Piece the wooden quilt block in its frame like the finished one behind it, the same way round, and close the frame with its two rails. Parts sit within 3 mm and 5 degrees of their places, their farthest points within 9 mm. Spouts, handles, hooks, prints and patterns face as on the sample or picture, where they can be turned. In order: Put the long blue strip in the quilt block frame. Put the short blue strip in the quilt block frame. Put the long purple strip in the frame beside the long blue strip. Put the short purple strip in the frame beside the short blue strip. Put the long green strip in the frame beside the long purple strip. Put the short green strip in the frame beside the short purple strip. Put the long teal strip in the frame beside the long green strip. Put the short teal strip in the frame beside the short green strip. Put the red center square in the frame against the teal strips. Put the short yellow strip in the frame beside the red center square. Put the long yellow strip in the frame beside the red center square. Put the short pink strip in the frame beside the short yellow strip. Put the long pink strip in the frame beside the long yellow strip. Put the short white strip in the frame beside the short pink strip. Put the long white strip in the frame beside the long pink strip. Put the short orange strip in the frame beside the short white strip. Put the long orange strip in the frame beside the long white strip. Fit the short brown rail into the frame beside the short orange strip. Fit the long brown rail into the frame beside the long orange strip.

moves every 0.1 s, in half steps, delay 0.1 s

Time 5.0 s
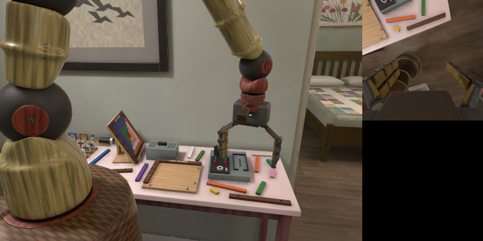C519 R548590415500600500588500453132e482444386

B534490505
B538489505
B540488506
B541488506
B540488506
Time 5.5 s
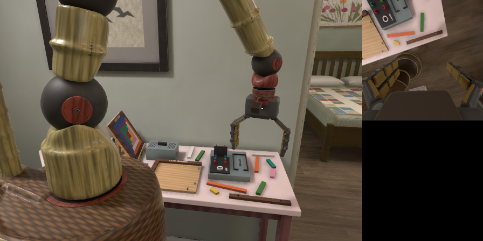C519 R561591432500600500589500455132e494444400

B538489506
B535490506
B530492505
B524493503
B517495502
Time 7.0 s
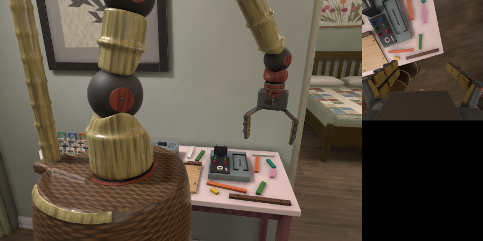C519 R574591451500600500590500457132e510444420

Re496512499
Re495512498
R497496499e493516498
Re490516497
Re490518497
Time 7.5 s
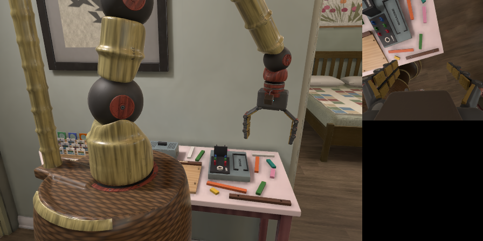C519 R574591451500600500590500457132e507447418

Re488520496
Re487524494
Re485526494
Re485526494
Re487526494
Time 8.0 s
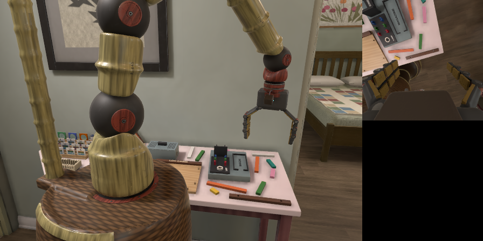C519 R574590450500600500590500457132e503451416

R497496499e488526496
Re488526496
Re488526496
Re488526496
Re490526497
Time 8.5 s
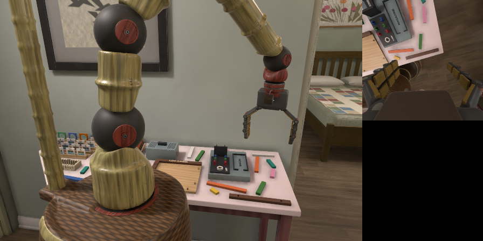C519 R574590450500600500590500457132e499458414

Re490526497
Re490526495
Re490526495
Re490526497
Re490526497
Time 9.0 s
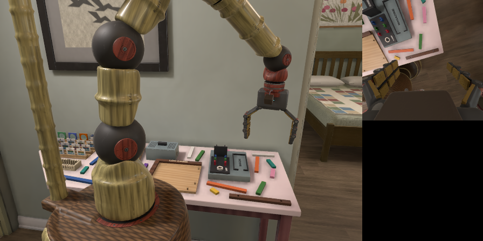C519 R574590450500600500590500457132e495464412

Re490526497
Re490526497
Re492526496
Re493526498
Re493526498
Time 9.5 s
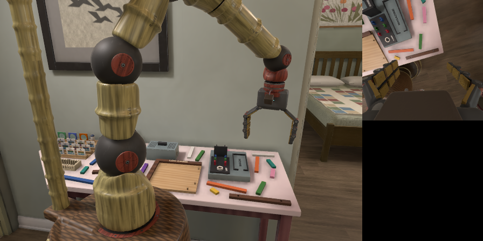C519 R574590450500600500590500457132e491470410

Re493526498
Re493526498
Re493526498
Re495526498
Re495526498
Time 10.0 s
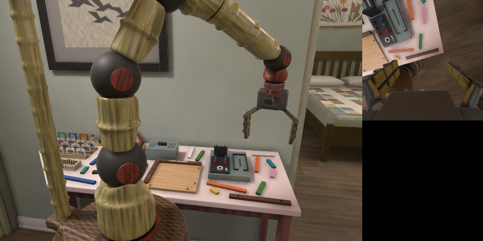C519 R574590450500600500590500457132e488476409

Re495526498
Re496526499
R497498499e496524499
Re497524499
Re497524499
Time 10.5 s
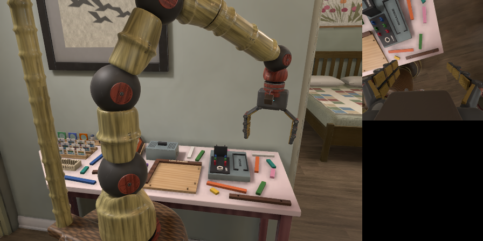C519 R574590450500600500590500457132e486483408

Re496524499
Re497524499
R497498499e497524499
Re497524499
Re497524499
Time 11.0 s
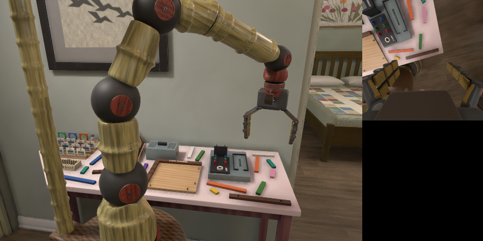C519 R574590450500600500590500457132e484489407

Re497524499
Re498522501
Re500516500
R497498499e501510502
hold
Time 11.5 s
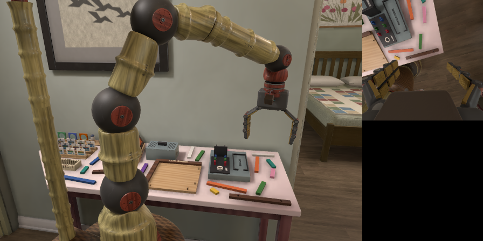C519 R574590450500600500590500457132e483494406

hold
R496498499500500500460
R486500503500502500460
R472502503500504500460
R451506506500512500500
R434510510500518500460
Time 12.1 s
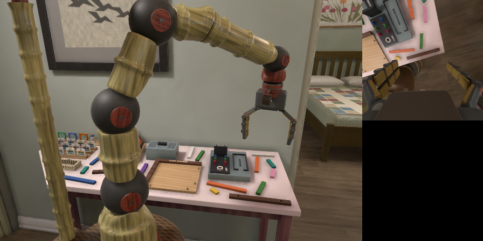C519 R572591451500600500589500455129e481494406

R416514514500522500460
R401516515500522500460
R391518516500522500460
R388518517501522502460
R386520518501522502460
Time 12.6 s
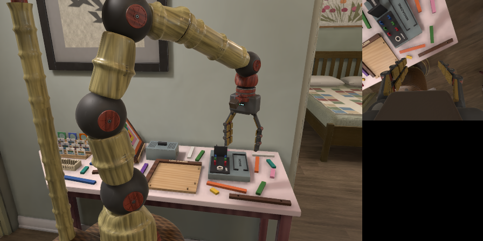C519 R550595455501600499579499439087e467492400

R386522518501522502460
R388520517501522502461
R388520517501522502500
R388520517501522504500
R388520517503522503500
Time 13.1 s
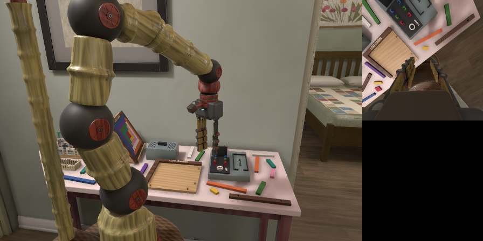C519 R520601460501600499566498425042e454493389

R388520517503522503500
R388520517501522502500
R388520517501522502500
R390520518501522504500
R389520517501522504500
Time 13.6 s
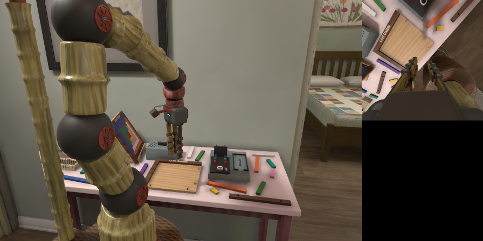C519 R491607465502600499549499413030e453494379

R388520517501522504500
R388520517501522504500
R388520519501522504500
R388520519501522504500
R388520519501522504500
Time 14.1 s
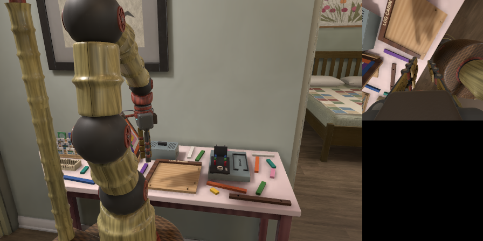C519 R462614470502600499531499405030e459495379

R388520517501522504500
R386520518501522504500
R386518520501522504500
R388520519501522504500
R388520519501522504500
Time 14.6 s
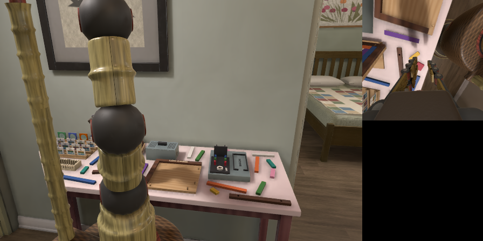C519 R432619476502600500511499401030e460494393

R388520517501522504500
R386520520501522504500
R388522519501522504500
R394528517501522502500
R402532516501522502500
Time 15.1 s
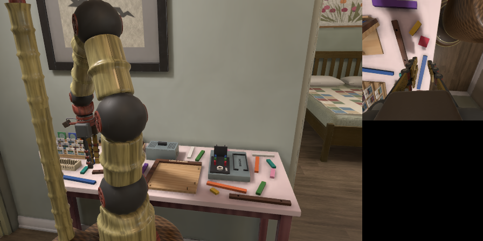C519 R403626481501600500491500400030e449496409

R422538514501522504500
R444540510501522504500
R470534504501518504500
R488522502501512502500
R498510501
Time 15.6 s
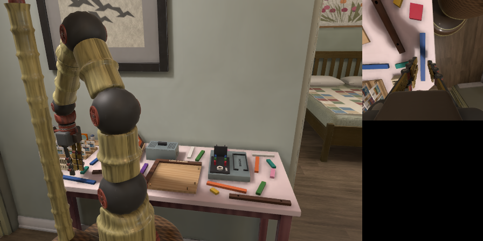C519 R385636484501600500472500404030e437501421

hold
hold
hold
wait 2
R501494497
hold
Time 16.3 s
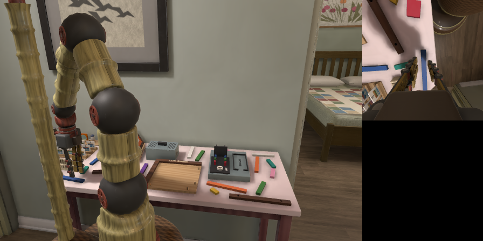C519 R385637484500600500470500405030e436502422

R501494497
hold
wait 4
R487496500
R476496504
R468498505
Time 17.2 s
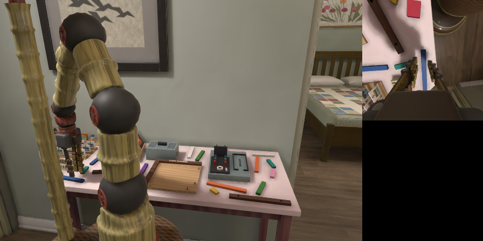C519 R384637484500600500470500405030e436502422

R466498505
R466496505
R468498507
R472498505
R478498503
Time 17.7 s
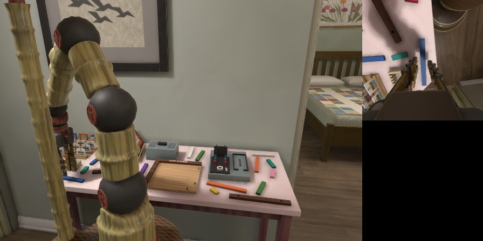C519 R375637487501600500470500405030e431503425

R487496500
hold
hold
hold
hold
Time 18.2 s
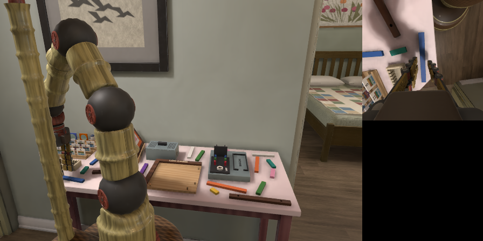C519 R372637487500600500470500405030e429504426

R499496498
hold
hold
hold
R501508497
R501520497500498500500
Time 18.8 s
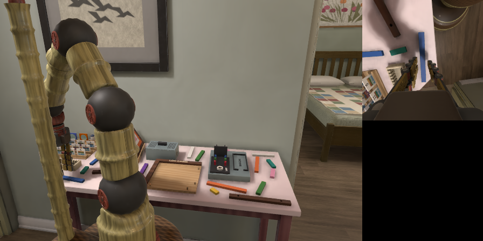C519 R372637487500600500470500405030e429504426

R501528497
R500526500
R501518497
R501508497
R501502497
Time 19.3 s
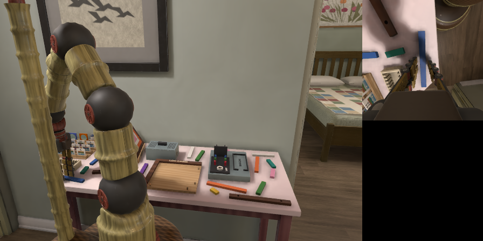C519 R372644487501600500471500404030e426507429

hold
hold
R501496497501500502481
hold
hold
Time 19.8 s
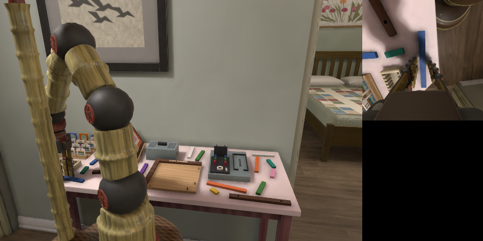C519 R372644487500600500471500404030e426507429

hold
hold
hold
hold
hold
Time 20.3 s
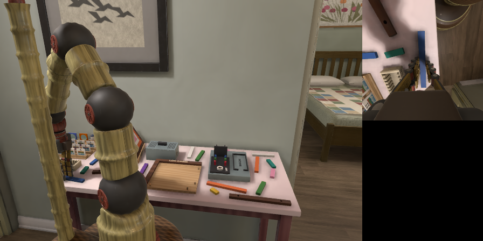C519 R372644487500600500471500404017e427507429

R501494497
R501484497
R504470499500498500500
R513452500
R526440502500498500500
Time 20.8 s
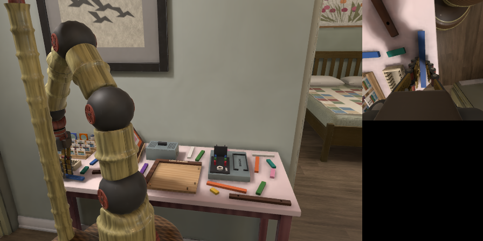C519 R372641487500600500472500404017e428506428

R554440505
R581450508499498498500
R599470513499498498500
R606482514
R608494514501498497500
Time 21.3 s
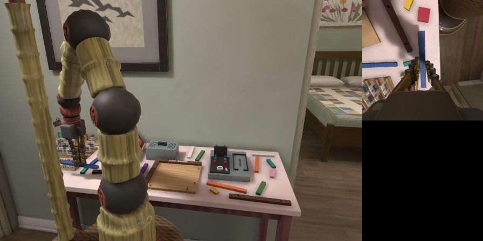C519 R391629490499600500473500404017e440500420

R610496513501498497500
R610498513
R610498513499498498500
R610500513499496498500
R611498515
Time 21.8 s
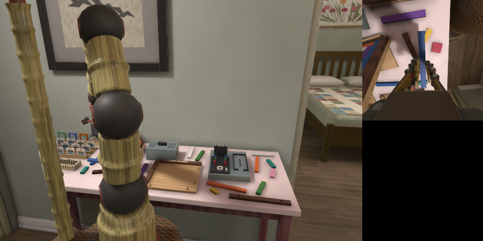C519 R419629494499600500475499403017e450497416

R611498515501498497500
R611498515
R610498513501498497500
R610498513
R611498515501498497500
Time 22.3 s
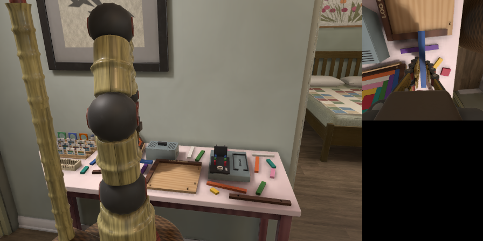C519 R447629498498600500477499403017e457497414

R611498515501498496500
R613498514501496496500
R611500515
R608504514
R604510513499498498500
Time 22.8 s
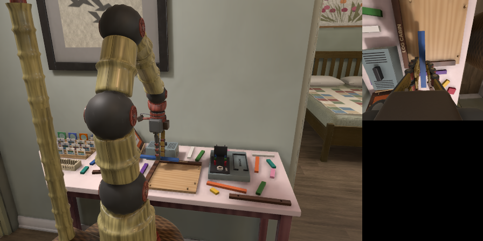C519 R476629502499600500479500402017e462497418

R586520511
R566528507501498497500
R537528504
R517520501501498497500
R506510498
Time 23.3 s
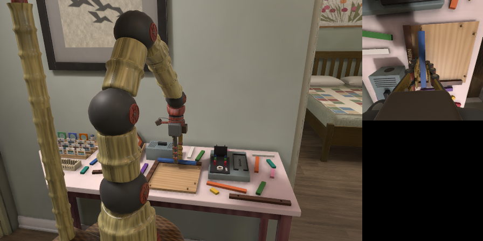C519 R493635504499600500480500402017e469500425

hold
hold
hold
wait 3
R499506496500498500500
R497512492
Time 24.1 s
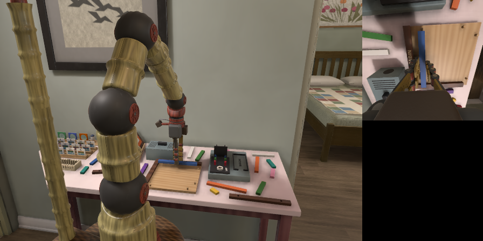C519 R493636504500600500481500402017e469501426

R497518492500498500500
R499516496
R499512498
R499506498500500500516
hold
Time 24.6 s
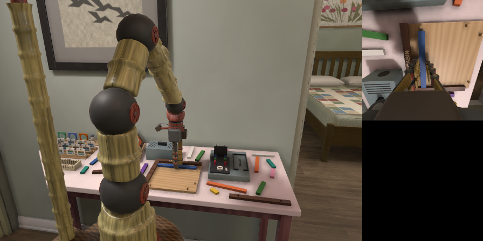C519 R493641503500600500482500402017e469502428

hold
hold
hold
hold
R501496497504500501500
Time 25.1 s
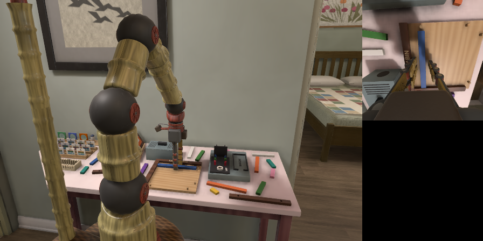C519 R493641503500600500482500402033e469502429

R501494496518500498500
R502490493532500495500
R502488493538500493500
R503490501536500494500
R505496515524500496500
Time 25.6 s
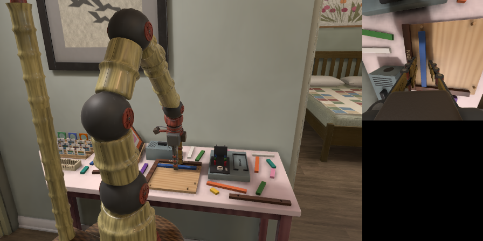C519 R493640503504598522482522404033e467500418

R506498523
R503498527
R500498523
R499496515
R499498509
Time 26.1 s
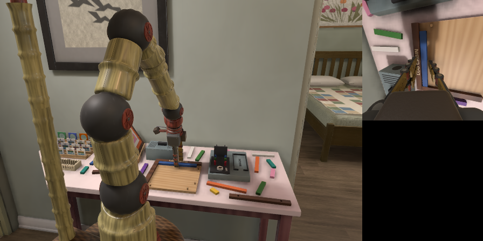C519 R493640509505596528483528406033e467500417

R501496502
hold
hold
hold
R500490494
R501480489
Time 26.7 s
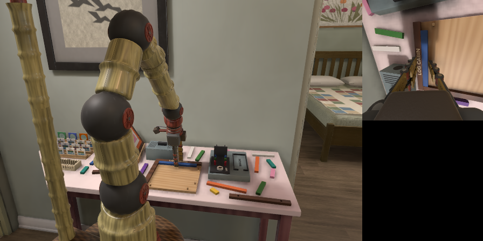C519 R493640509505596528483529406033e467500419

R501464489
R500450494500496500497
R499428498497488499500
R499410498496478499500
R502396499494474500500
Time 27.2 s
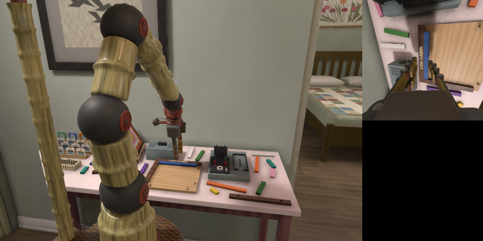C519 R493627508504596528488528405033e465498411

R501390497494474502500
R499388498494474502500
R496388499494472500500
R484390503494472500500
R469394508494474500500
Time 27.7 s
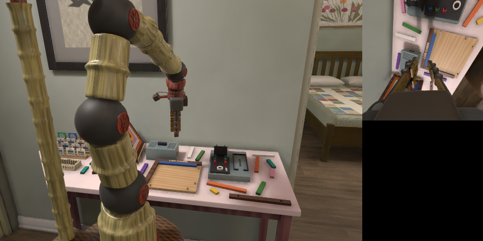C519 R492599508498597523511524403030e462494401

R446412514494474500500
R422432520494474500500
R405458526496474499500
R397476527496472499500
R395490527496472499500
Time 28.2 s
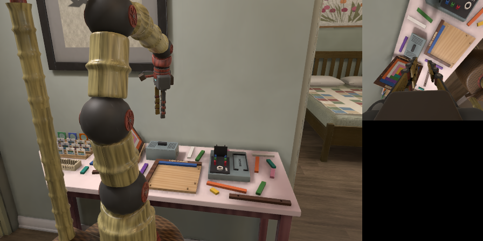C519 R474582514494598518534519408030e460492400

R393494528496474499500
R393498528496474499500
R393498528496472499500
R393498528496472499500
R393498528496474499500
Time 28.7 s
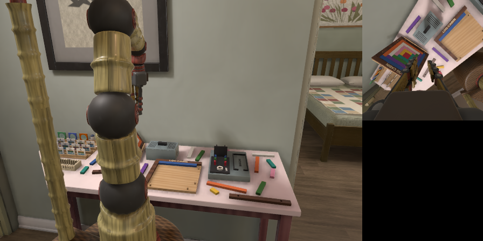C519 R447581522493599511555513418030e458493409

R393500528497474499500
R393500528497474499500
R393498528497472499500
R395500527496472499500
R397510527497474499500
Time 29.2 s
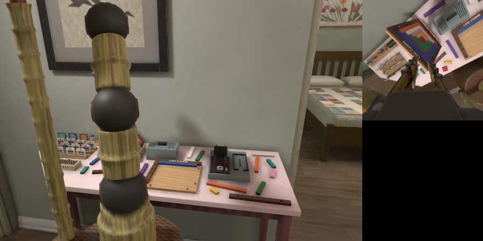C519 R419581530494600506574508433030e452495424

R401526525497474499500
R412548521497474499500
R430572518497474499500
R455592511499474498500
R478602503499474496500
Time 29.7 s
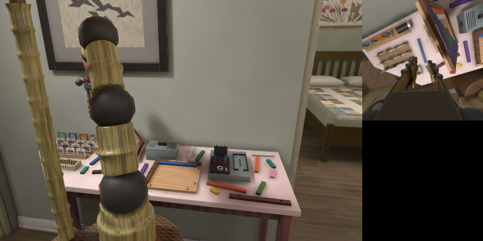C519 R397594536497600502587504452030e440502439

R493606498499474496500
R499606498499474498500
R503606497501480497500
R503600497501488497500
R501586496
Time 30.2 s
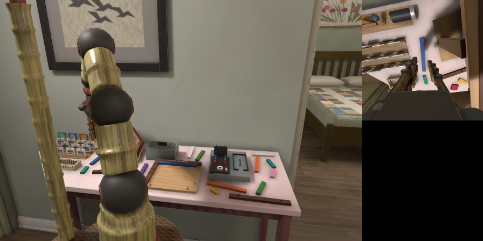C519 R395622537500600500596500471030e435510448

R499568498501498502500
R501546497
R503528497
hold
R499500498
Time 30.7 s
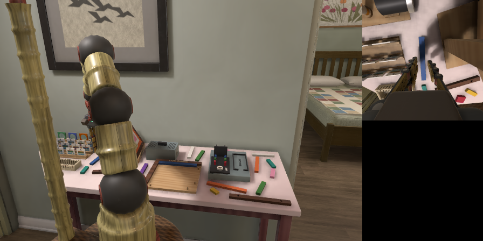C519 R395637537500600500596500472030e432515453

hold
hold
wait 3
R501506496
R501518496499498498500
R502528495
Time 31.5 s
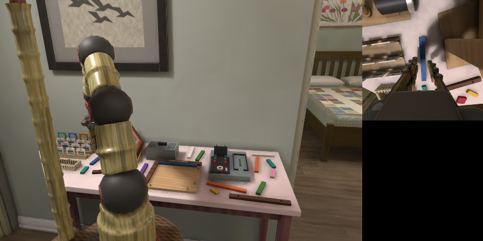C519 R395638537500600500596500472030e432515453

R501528497
R501520496
R501510496
R501502497
hold
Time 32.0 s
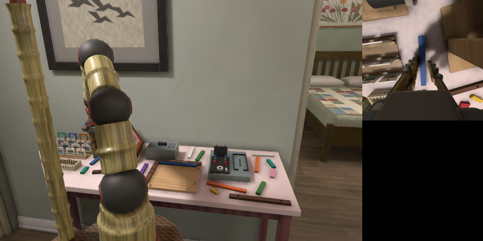C519 R395644536500600500596500473030e431518455

R499496498501500502481
hold
R501496497
hold
hold
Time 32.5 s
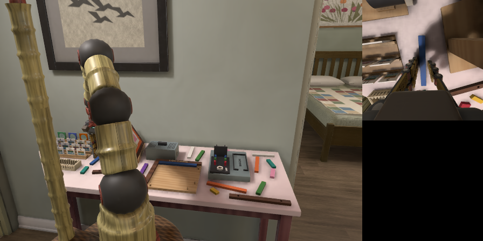C519 R395644536500600500596500473027e431518455

hold
hold
hold
R501494497
R501482497
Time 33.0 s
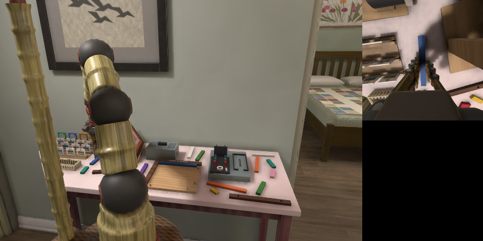C519 R395644536500600500596500473017e431518456

R501468497
R501448497502498499500
R501432497
R499410498
R499398498
